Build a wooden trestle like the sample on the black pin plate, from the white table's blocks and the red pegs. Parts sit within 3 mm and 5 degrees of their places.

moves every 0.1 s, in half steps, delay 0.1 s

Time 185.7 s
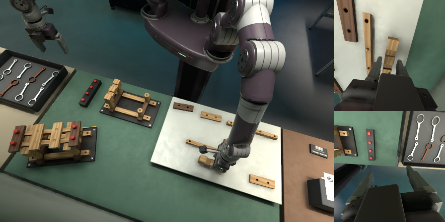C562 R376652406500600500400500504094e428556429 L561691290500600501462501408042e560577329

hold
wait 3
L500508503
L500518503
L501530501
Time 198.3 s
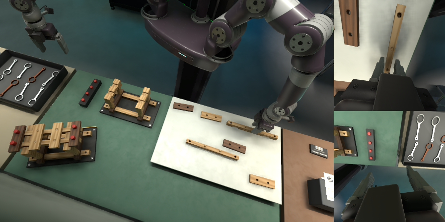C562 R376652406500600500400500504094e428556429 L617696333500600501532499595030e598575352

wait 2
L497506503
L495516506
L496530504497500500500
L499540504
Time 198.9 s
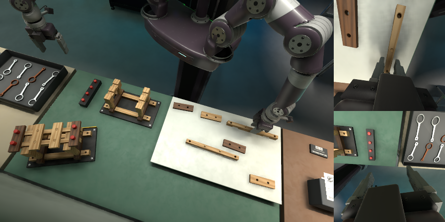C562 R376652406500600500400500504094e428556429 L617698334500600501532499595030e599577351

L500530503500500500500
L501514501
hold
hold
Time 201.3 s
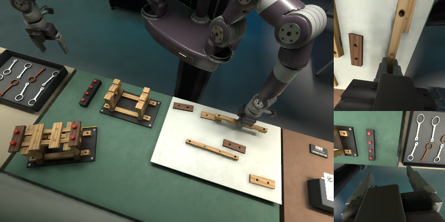C562 R376652406500600500400500504094e428556429 L596694339500600500531500595017e587569352

L400470526e425470522
Re499500499 L395470528e424468523
Re501500499 L397470529e426468520
Re501500501 L397470529e427466505
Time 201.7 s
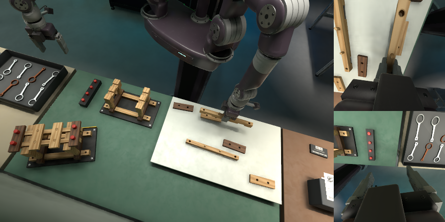C562 R376652406500600500400500504094e428556429 L576688344501600500531500595017e571562356

Re501500499 L397468529500498503500e423464488
Re499502499 L398468528e413466496
Re499502499 L397466523e409468521
Re501500499 L395466525e409468518
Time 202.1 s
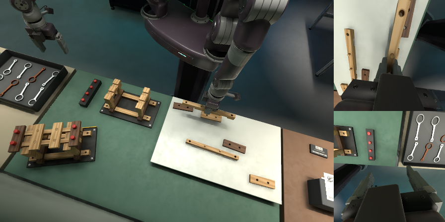C562 R376652406500600500400500504094e428556429 L554682350501600500531500595017e553555354

Re501500501 L400468532e409470513
Re500502500 L400470529e414472522
Re500502500 L400472526e421476532
L398476525e436482542
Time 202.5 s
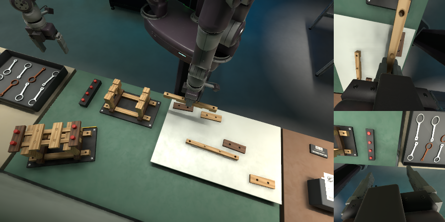C562 R376652406500600500400500504094e428556429 L531675356501600499531500595017e533548359

Re499502499 L395480528503500503500e439486542
Re501504499 L389484530e443492543
L390490528e455502545
L390494525
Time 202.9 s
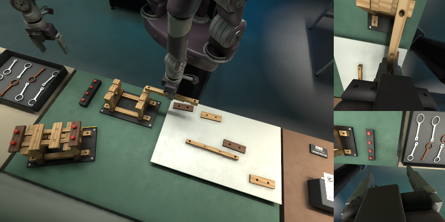C562 R376652406500600500400500504094e428556429 L510672362501600500530499595017e516545366

L394500529
L394506529
L394508529
L401510527503498503500
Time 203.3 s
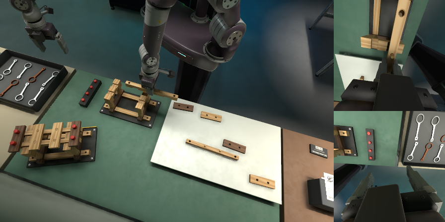C562 R376652406500600500400500504094e428556429 L486672367501600499530500595017e507549375

L411510525501498501500
L428508522
L444506518
L464506511501500501500
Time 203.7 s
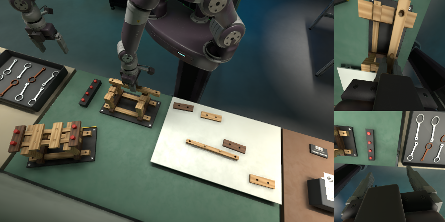C562 R375652406500600500400500504094e429556429 L468674372502600500529500596017e498556380

L479502506
L490500502
hold
hold
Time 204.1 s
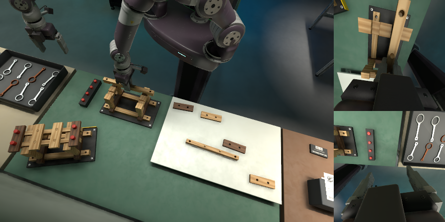C562 R375652406500600500400500504094e429556429 L461675374501600500529499596017e495559381

hold
hold
hold
L504498498
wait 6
L504502501499500501500
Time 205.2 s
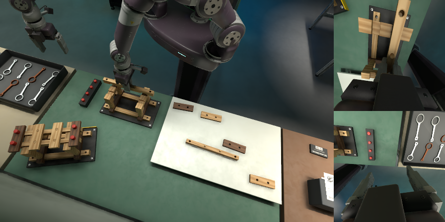C562 R375652406500600500400500504094e429556429 L461676374501600500529499596017e496559380

L504510504
L503516503
L503518500
L503520500
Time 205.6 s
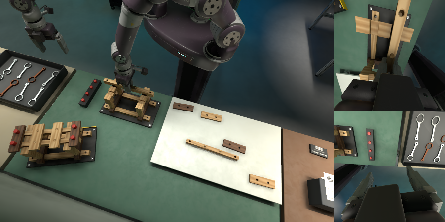C562 R376652406500600500400500504094e429556429 L461678374501600500529500596017e495560381

L503518500
L503512500
L504508501
L504504501
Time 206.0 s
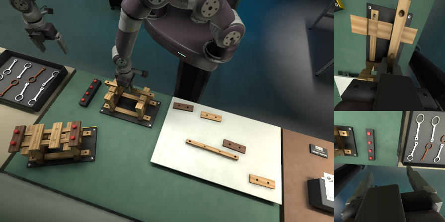C562 R375652406500600500400500504094e429556429 L461682374501600500529500596017e493563380

hold
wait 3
L503500500500500500514
L503500500500500500513
hold
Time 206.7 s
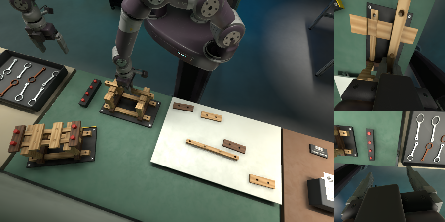C562 R375652406500600500400500504094e428556429 L461682374501600500530500596017e493564380

hold
L503492500
L504480501
L508462497
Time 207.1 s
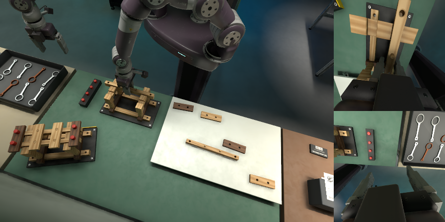C562 R375652406500600500400500504094e429556429 L461682374501600500530500596030e493563380

L516446490
L534448479501502501500
L560464462
L579482447500500500500
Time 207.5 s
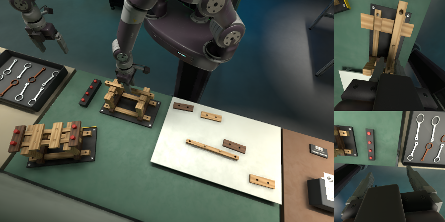C562 R375652406500600500400500504094e429556429 L464673372500600500530500595030e499555379

L590496441
L591502439
L594506439
L594510439499500499500
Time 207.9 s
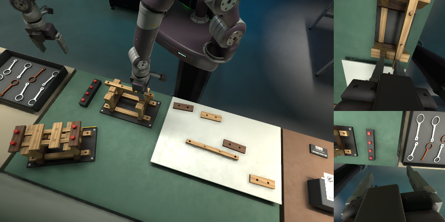C562 R376652406500600500400500504094e428556429 L482671360500600501530500595030e508549371

L594514439499502499500
L594516439
L594518439
L594520439
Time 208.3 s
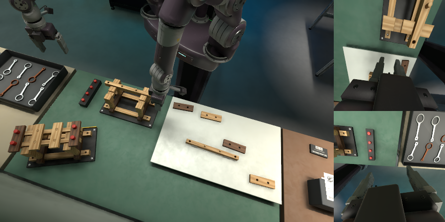C562 R376652406500600500400500504094e428556429 L502674347499600501531499595030e517549358

L595522440
L594524439
L594524439
L594528442499502499500
